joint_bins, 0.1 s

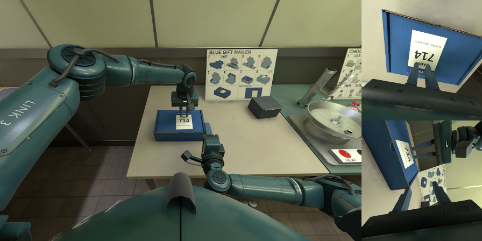R joints 34 36 -84 126 136 87 -4, 438 -101 118, 99 -2 -15, 15 1 99, 54. L joints 98 -2 -120 58 108 -65 56, 568 -17 95, 13 0 -99, -1 100 0, 17. Torso joints 409. Base. Head 0 46. Camera 110 0 518, 70 0 -72, 0 -100 0

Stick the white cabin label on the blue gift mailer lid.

130 152 128 138 129 112 138 165 127 128 127 131 126 130 131 40 128 128 128 128 128 128
